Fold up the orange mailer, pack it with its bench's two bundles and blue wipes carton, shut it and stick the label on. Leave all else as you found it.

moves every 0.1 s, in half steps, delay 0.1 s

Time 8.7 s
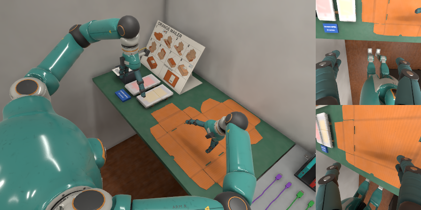C545 R548685391468587537564549440126t500425646i512574647m488574647e545635297 L477639420499600500560500420126t500575645i512426647m488426647e420609459

R554490456465510476500e499474516
R549486461471510479500e500478514
R544486465473510479500e498482510
R540482468477510482500e498482510
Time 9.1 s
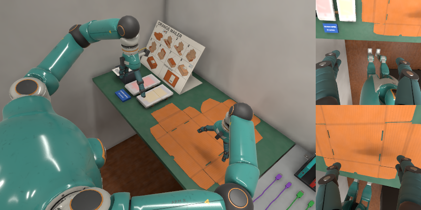C545 R560684380486598516565521427126t500425646i512574647m488574647e545630300 L477639420499600500560500420126t500575645i512426647m488426647e420609459

R533482471480510485500e499484508
R526486478486508488500e499488506
R519488483489506490500e499490504
R512492488491504492500e499494504
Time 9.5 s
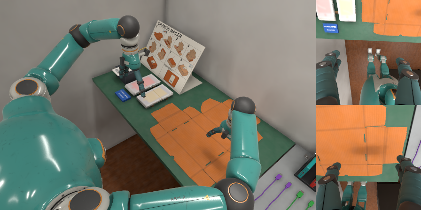C545 R567680374497600503561504421126t500425646i512574647m488574647e545627301 L476639419499600500560500420126t500575645i512426647m488426647e420609459

R507496493
hold
hold
hold
L534526505e509492495
